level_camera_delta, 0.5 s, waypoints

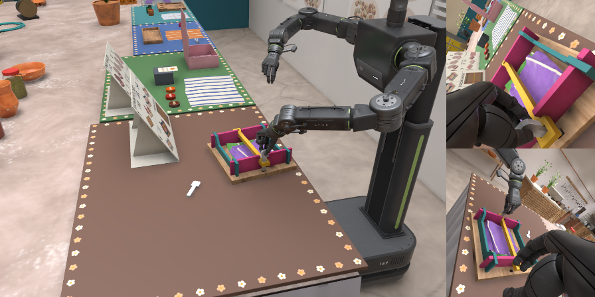R 201 620 1585, -6 99 -16, -38 -17 -91, 30, tips 12 18 105, 20 61 106, 6 61 106, -8 34 56, -17 33 50. L 139 747 1193, -23 97 -11, 36 -2 -93, 3, tips 12 -31 105, 20 -47 106, 4 -46 105, -9 -36 47, -19 -36 42. Base. Camera 851, -1 52 85, 100 2 0

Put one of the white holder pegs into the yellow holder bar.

R500500500500500500499t500500500i500500500m500500500r500500500l500500500 L499508499502500500497t500486495i499507498m500508496r500501500l500500500 B500500500
